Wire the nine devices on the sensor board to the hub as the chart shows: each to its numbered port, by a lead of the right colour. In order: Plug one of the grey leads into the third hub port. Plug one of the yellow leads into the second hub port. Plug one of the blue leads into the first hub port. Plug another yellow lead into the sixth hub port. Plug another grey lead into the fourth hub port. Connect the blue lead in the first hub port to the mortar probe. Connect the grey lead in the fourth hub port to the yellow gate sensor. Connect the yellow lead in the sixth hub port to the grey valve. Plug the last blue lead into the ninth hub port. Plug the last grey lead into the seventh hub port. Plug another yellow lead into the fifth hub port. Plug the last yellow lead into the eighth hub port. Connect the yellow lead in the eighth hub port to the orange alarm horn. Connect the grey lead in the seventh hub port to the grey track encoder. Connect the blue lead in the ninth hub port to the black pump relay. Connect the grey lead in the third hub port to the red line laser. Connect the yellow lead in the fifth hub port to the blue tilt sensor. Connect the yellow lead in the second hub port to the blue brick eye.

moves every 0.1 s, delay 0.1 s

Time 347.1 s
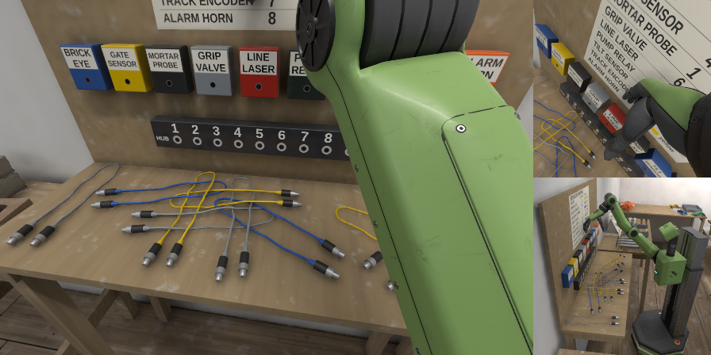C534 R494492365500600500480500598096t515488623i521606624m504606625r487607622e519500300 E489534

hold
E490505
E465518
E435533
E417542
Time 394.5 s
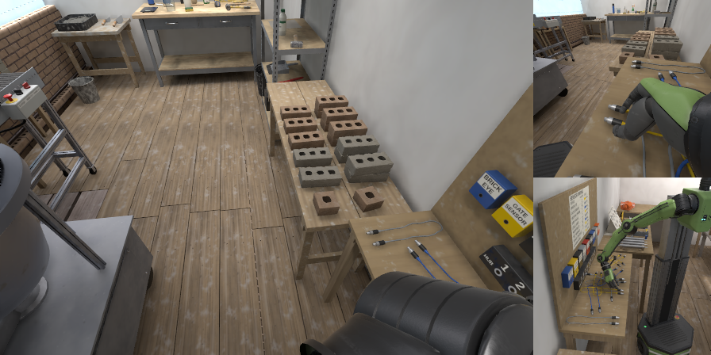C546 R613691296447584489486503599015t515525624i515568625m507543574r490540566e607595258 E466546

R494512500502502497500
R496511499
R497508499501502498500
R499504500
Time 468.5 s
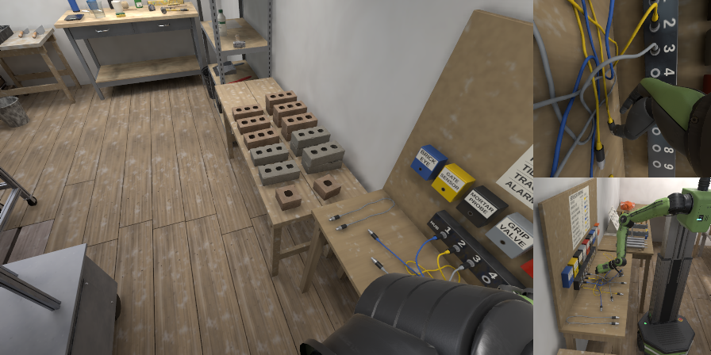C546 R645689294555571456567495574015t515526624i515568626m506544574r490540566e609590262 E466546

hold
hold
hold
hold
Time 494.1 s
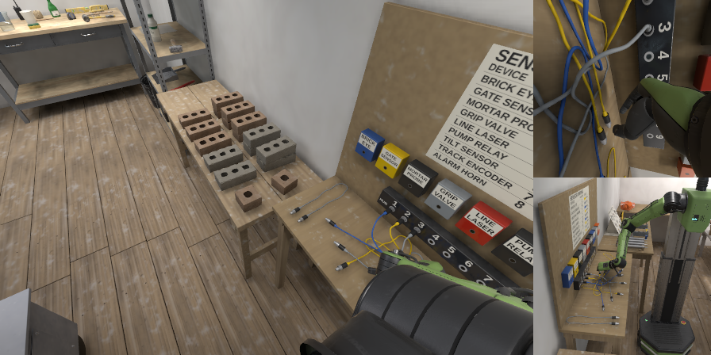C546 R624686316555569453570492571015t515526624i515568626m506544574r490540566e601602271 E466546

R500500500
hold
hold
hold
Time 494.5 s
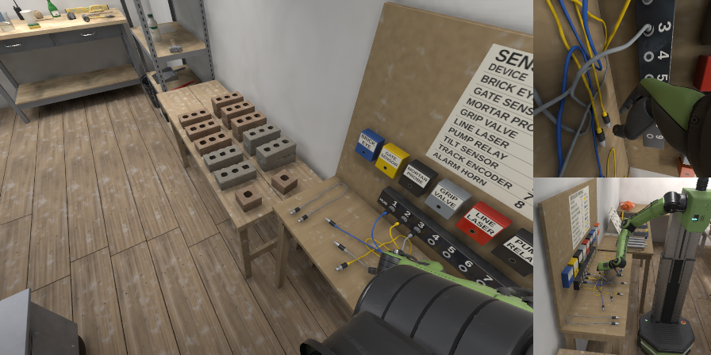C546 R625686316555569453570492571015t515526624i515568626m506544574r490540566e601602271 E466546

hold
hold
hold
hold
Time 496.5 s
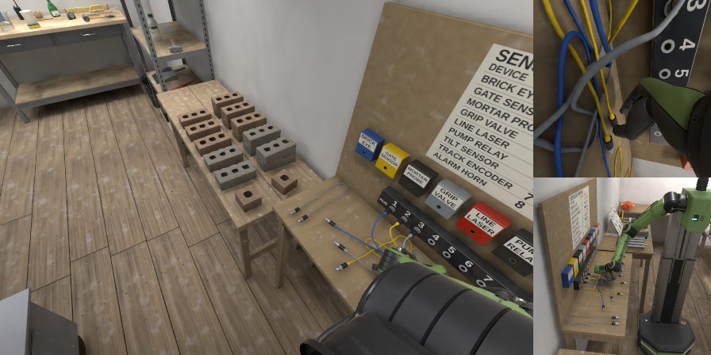C546 R630694316550567445578493562015t515526624i515568626m506544574r490540566e594609274 E466546

R503510497500501502500
R501506498
R500502499
Rt503499501
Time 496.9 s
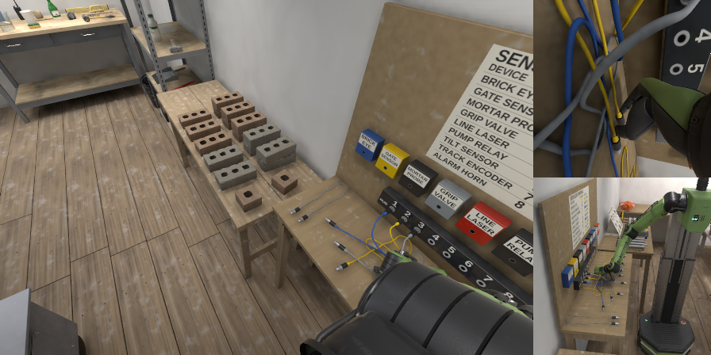C546 R632697315547568444579495561014t512527624i515569626m506544574r490540566e593611275 E466546

Rt504499501
Rt505499501
Ri500499500
Rt506498501
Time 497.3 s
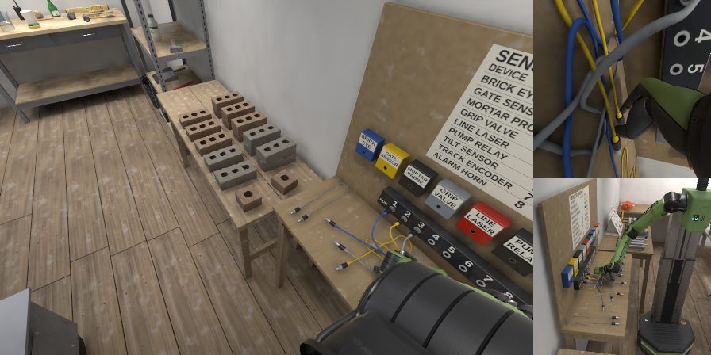C546 R632697315547568444579495561014t512527624i515568626m506544574r490540566e592611275 E466546

hold
Rt506502500i500496499
Rt504505500i501494500
Rt503506500i500494500
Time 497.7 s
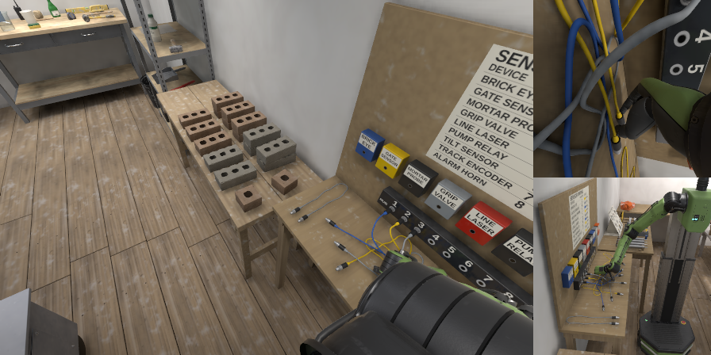C546 R632697315547568444579495561013t512527624i515567625m506544574r490540566e592611275 E466546

Ri500495500
Rt503506500i501493500
Rt503506500i501493500
Rt503506500i501492500
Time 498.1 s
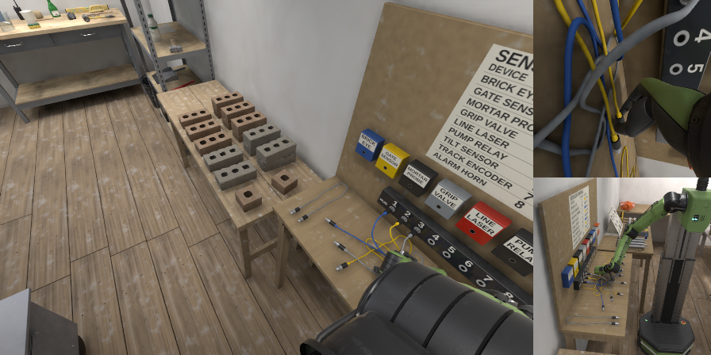C546 R632697315547568444579495561007t513532625i515563626m506544574r490540566e593611275 E466546

Rt502506500i501490499
Rt503509497i502487496m500500499r500500499
Rt504519493i504478491m500500497r500500497
Rt505529487i506469485
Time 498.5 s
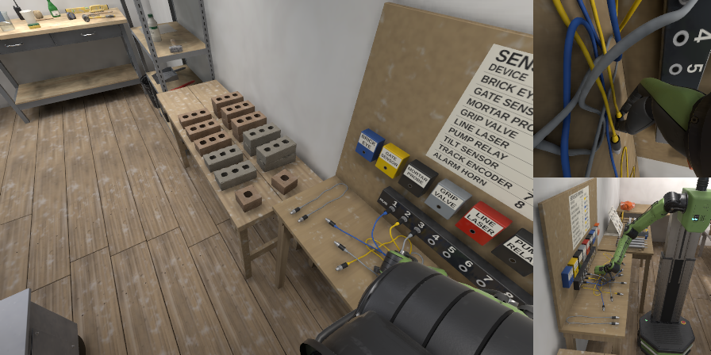C546 R632697315548568444579495561003t513534625i515560627m506544573r490540565e593611275 E466546

R499499499500500500500i506469485m500500497r500500497
R499494499500499499500t505529488i506469485m500500497r500500497
R500489499500499498500t504527489i505470486m501500497
R500487499500499497500t503519493i503478491m501500497r500500497
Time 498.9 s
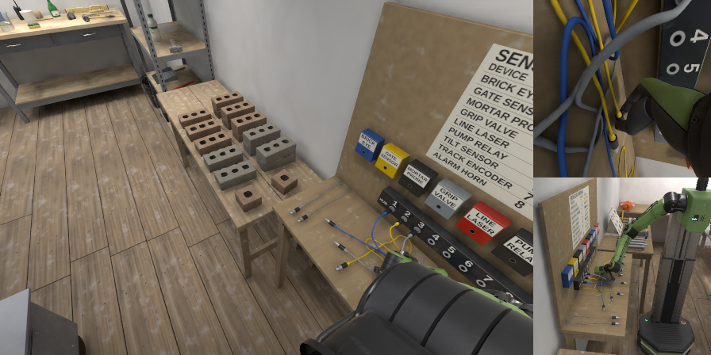C546 R632695314549567445578494562002t513535624i516559626m506544570r490540562e593610274 E466546

R499487500500499497500t503514495i502484494m500500497r500501497
R499489500500499497500m500500497
R499493500m500500497r500501497
Rt503516495m500500497
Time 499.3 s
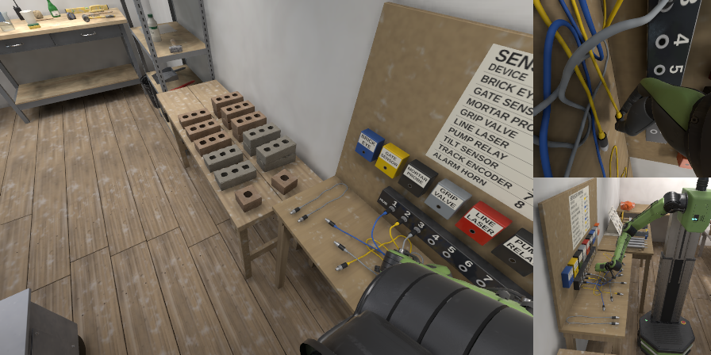C546 R631690315552566446577491563003t513534624i516559626m506544566r490541558e596607273 E466546

hold
Rm500501498r500501499
hold
Rt503517494i503484494r500501499
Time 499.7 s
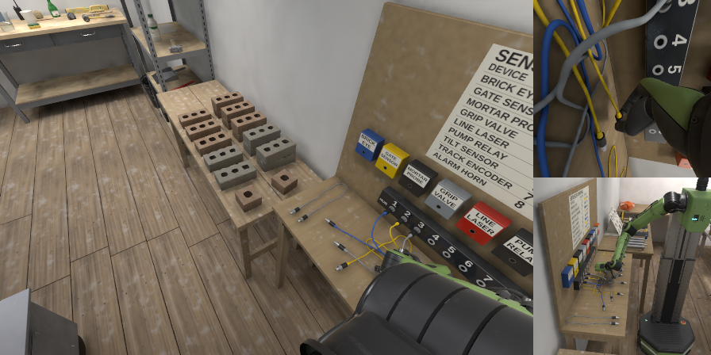C546 R631690315552565446577490563003t513534624i516559626m507545564r490542556e597607273 E466546

R497499502498497501500t503519493i503481493m500500499
R493496504497494502500t503520493r500501500
R489494507495491503500
R486493509494488504500t504519494
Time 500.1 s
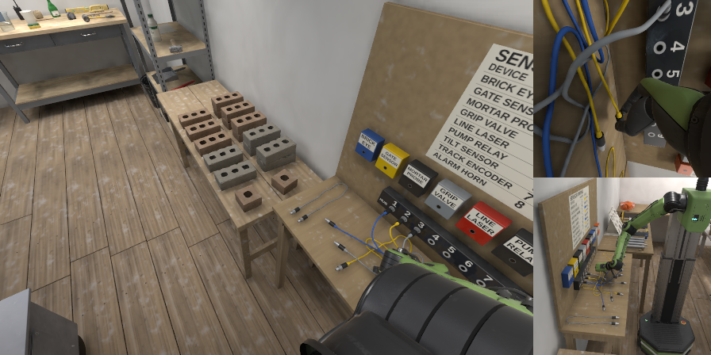C546 R629689316555565447573494568003t513534624i515559626m507545563r490543556e597606273 E466546

R484492510493486504500
R483491510493485504500
R482491511493484504500
R482492510493484504500
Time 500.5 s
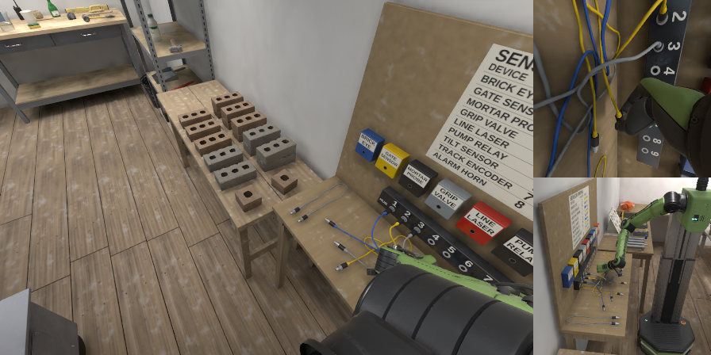C546 R623685320562563453557505582003t513534624i515559626m507545563r490543556e600602273 E466546

R482492510493484503500
R482492510493485503500
R483493509494486503500
R485493507495487502500
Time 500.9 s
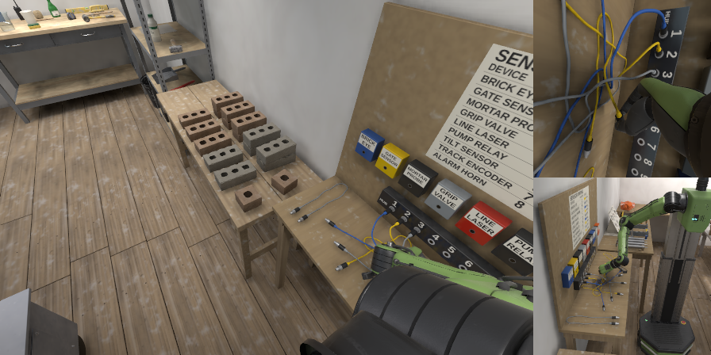C546 R615681325569561462536517592003t513534624i515559626m507545563r490543556e603598274 E466546

R488494505496489502500
R490496505497491502500
R494498503498495501500
R498499501499498500500
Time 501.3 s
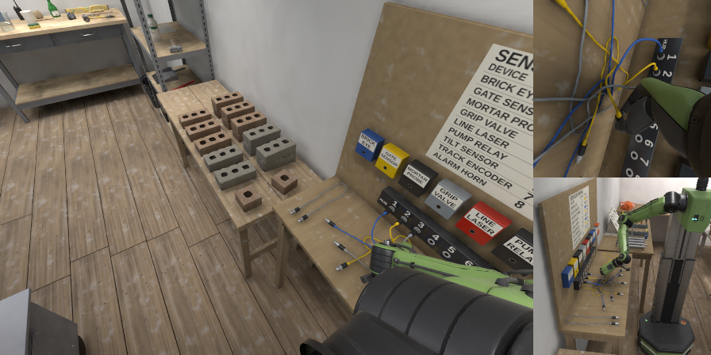C546 R611679328573561470520523595003t513534624i515559626m507545563r490543556e605594275 E466546

hold
hold
hold
R499500500
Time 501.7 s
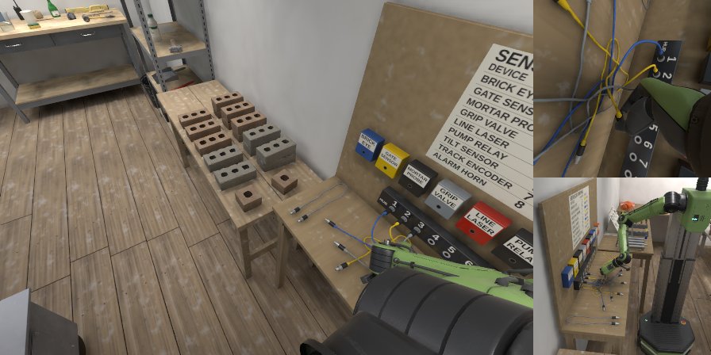C546 R611679328573561470520523595003t513534624i515559626m507545563r490543556e605594275 E466546

hold
B500500495
B500500482
R501500499 B500500465
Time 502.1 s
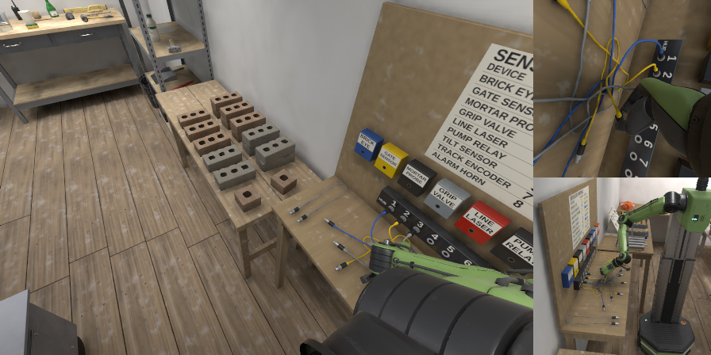C546 R611679328573561470520523595003t513534624i515559626m507545563r490543556e606594275 E466546

B500500450
R502500498 B500500439
B500500433
B500500433
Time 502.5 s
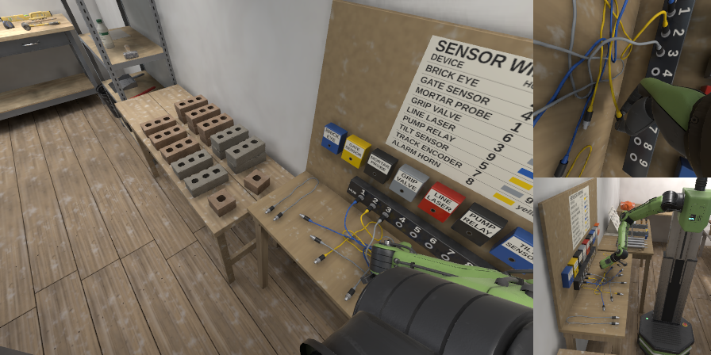C546 R611679328573561470520523595003t514534624i515559626m507545563r490543556e604594277 E466546

B500500437
B500500446
B500500458
B500500475
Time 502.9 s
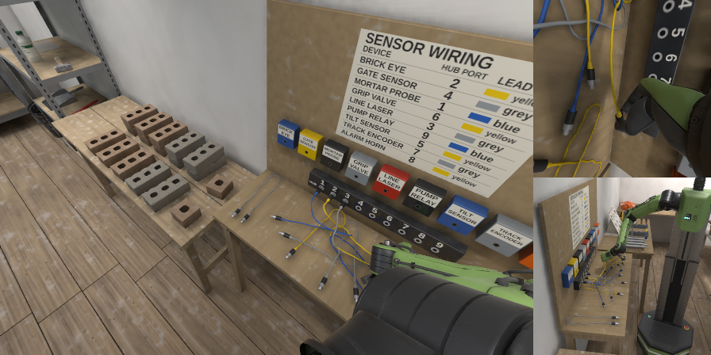C546 R611679328573561470520523595003t514534624i515559626m507545563r490543556e604594276 E466546

R498499501
hold
hold
Rt502519493
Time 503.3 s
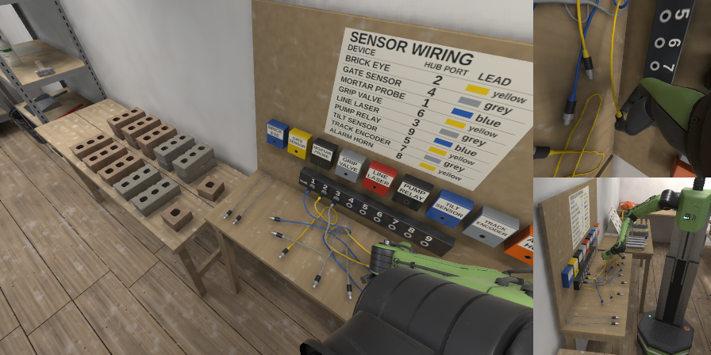C546 R611679328573561470520523595003t514534624i515559626m507545563r490543556e606594275 E466546

R500500500
hold
hold
hold
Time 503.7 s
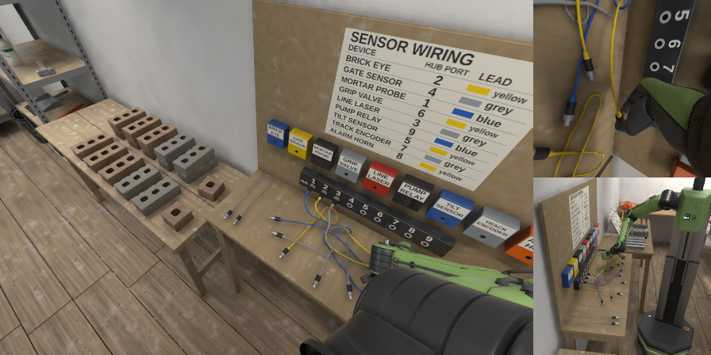C546 R610679328573561470520523595003t513535624i515559626m507545563r490543556e605594275 E466546

hold
hold
hold
hold
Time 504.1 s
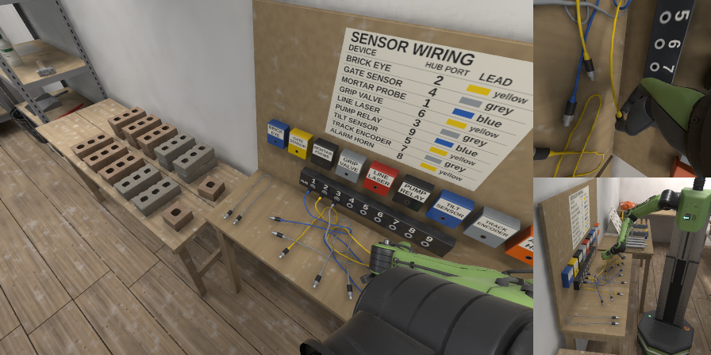C546 R610679328573561470520523595003t513535624i515559626m507545563r490543556e605594275 E466546

hold
hold
hold
hold
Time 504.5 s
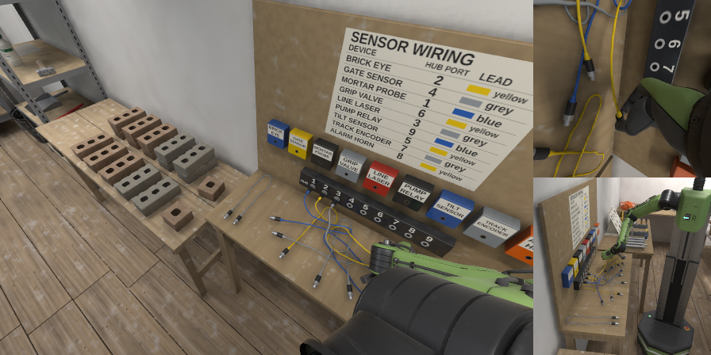C546 R611679328573561470520523595003t513535624i515559626m507545563r490543556e605594275 E466546

hold
hold
hold
hold
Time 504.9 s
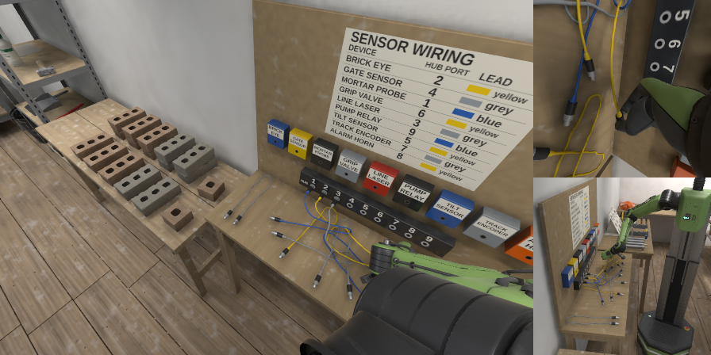C546 R611679328573561470520523595003t513535624i515559626m507545563r490543556e605594275 E466546

hold
hold
hold
hold
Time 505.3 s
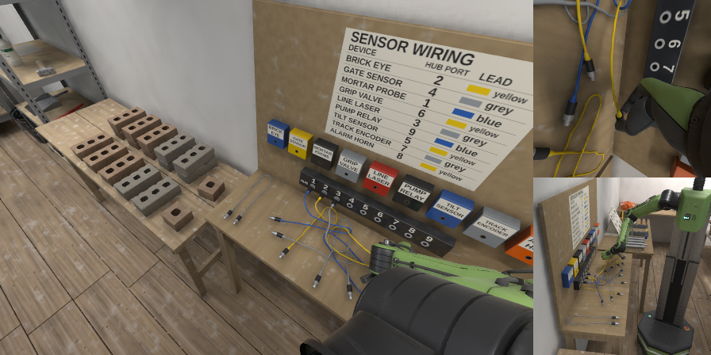C546 R611679328573561470520523595003t513535624i515559626m507545563r490543556e605594275 E466546

R496498504499496500500
R491496509497492501500
R487495513496488501500
R484494516496485502500
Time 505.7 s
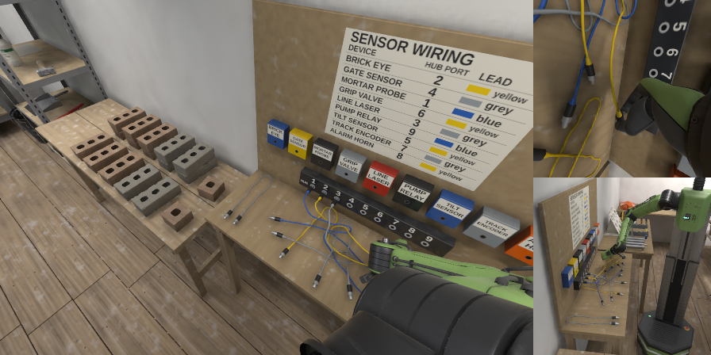C546 R608678331575561474512526596003t513535624i515559626m507545563r490543556e605594276 E466546

R483493517496483502500
R483493517496482501500
R483493517496482501500
R482494516496482501500t502518494i504479492
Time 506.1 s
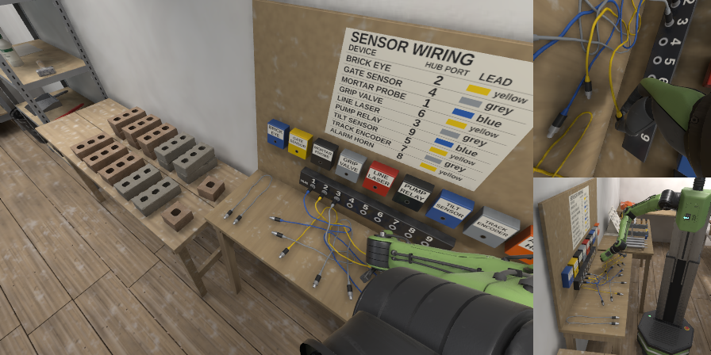C546 R601675339579561490487532594003t513535624i515559626m507545563r490543556e606590279 E466546

R483494516496482500500
R483494516497482500500
R483494515497482500500
R484494514497482499500
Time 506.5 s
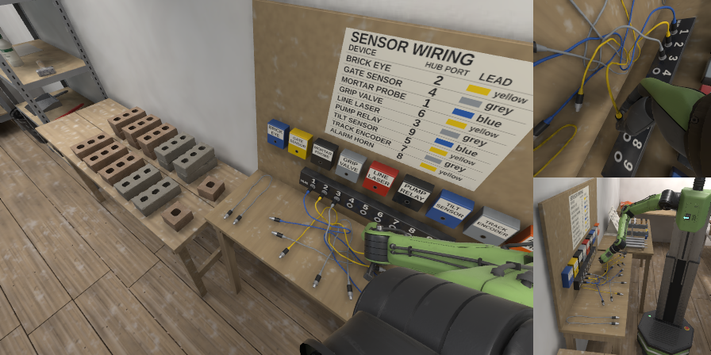C546 R593672347579561509462537585002t512535624i518559627m507545563r490543556e607587283 E466546

R485494514497482499500
R485495513498482499500t505518494i501480492
R487496512498482498500
R489496511498483498500
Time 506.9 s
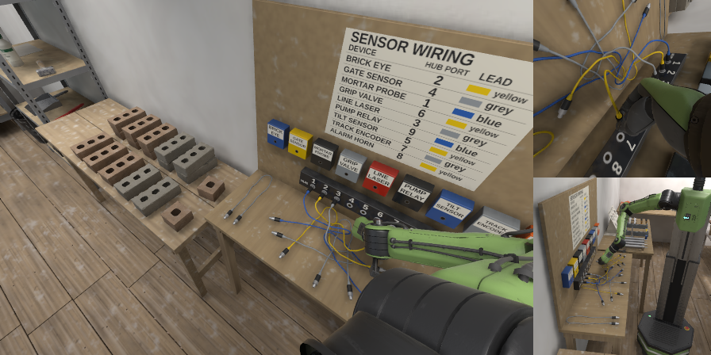C546 R586670354574560530439542567003t512534624i515559626m507545562r490543556e607582287 E466546

R491498508498486498500
R493500506498489499500
R500503509500493501500
R507505511501498501500t506519494
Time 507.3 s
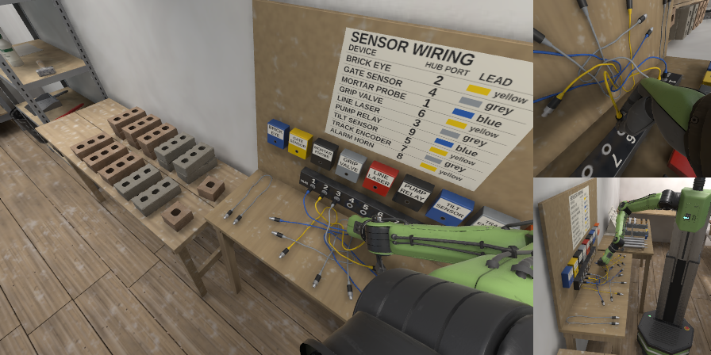C546 R583669357570559540430544556003t512534624i516559626m507545562r490543556e608580289 E466546

R506504507
hold
hold
hold
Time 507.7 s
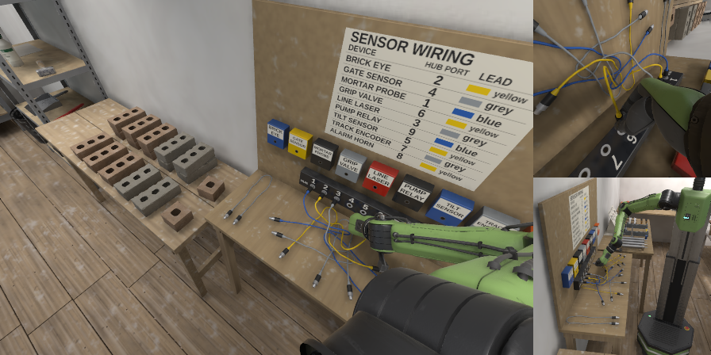C546 R585671360569559541429543556003t514534625i516559626m507545562r490543556e607581288 E466546

R500500500
hold
hold
hold
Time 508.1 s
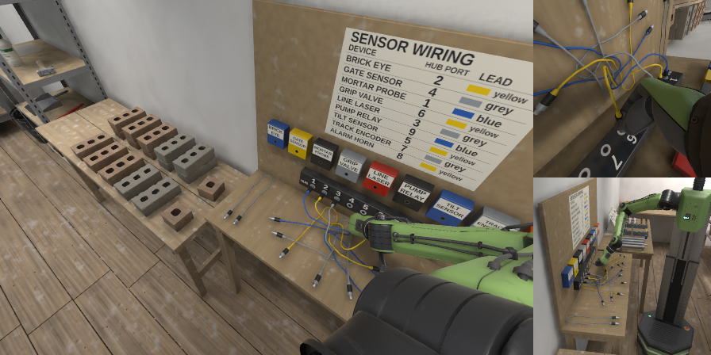C546 R585671360569559541429543556003t514534625i516559626m507545562r490543556e607581288 E466546

hold
Rt502519493
hold
hold
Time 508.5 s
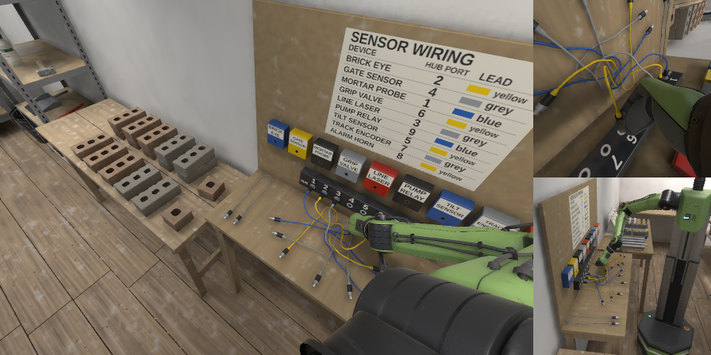C546 R585671360569559541429543556003t514534625i516559626m507545562r490543556e607581288 E466546

hold
hold
hold
hold
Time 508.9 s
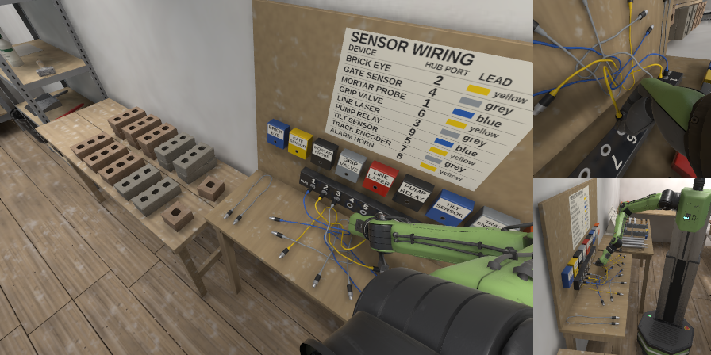C546 R585671360569559541429543556003t513534624i516559626m507545562r490543556e607581288 E466546

hold
hold
R503501502500498499500
R506503503500497499500
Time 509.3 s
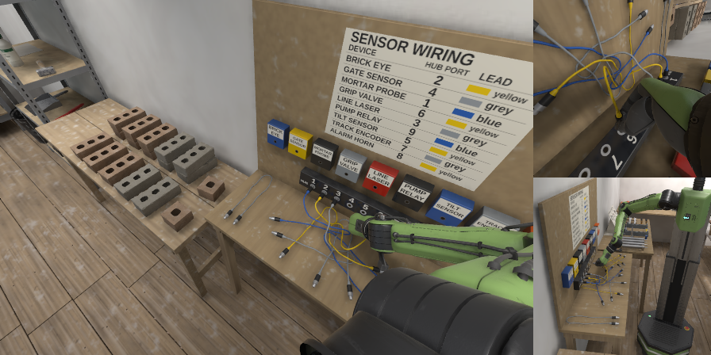C546 R585671360569559541429543556003t513534624i516559626m507545562r490543556e607581288 E466546

R506502504
R505500505
R503500505
R503500505501500501500
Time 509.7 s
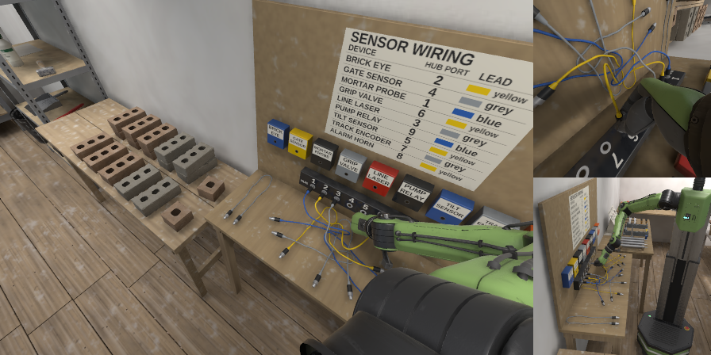C546 R588671362568559543428544554003t513534624i516559626m507545562r490543556e607581289 E466546

R503499504
R504499503
Rt503521493i504479492
R503500502t503525491i504475490
